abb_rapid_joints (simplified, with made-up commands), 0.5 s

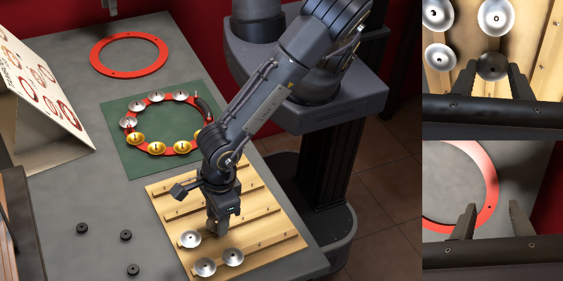R joints 20 27 -7 99 -21 47 -24, 430 -401 911, 0 0 -100, 21 -98 0, 44. L joints 37 33 10 103 -36 40 1, 410 406 848, 0 0 -100, 5 -100 0, 43. Torso joints 529. Camera 681 1041 1766, -27 -66 -70, -93 37 0
T_ROB_R: MoveAbsJ [19.6,26.6,-6.6,99.1,-20.8,47.2,-24.3], v10, fine, tool0;
T_ROB_R: g_MoveTo 44.2;
T_ROB_L: MoveAbsJ [36.6,32.5,9.5,103.3,-36.1,40.0,0.8], v10, fine, tool0;
T_ROB_L: g_MoveTo 43.4;
Set_torso [528.6];

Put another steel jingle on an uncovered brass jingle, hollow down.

T_ROB_R: MoveAbsJ [19.6,26.6,-6.6,99.1,-20.8,47.3,-24.3], v10, fine, tool0;
T_ROB_L: MoveAbsJ [27.2,30.0,15.4,106.3,-38.7,46.0,3.2], v200, fine, tool0;
T_ROB_L: g_MoveTo 39.4;
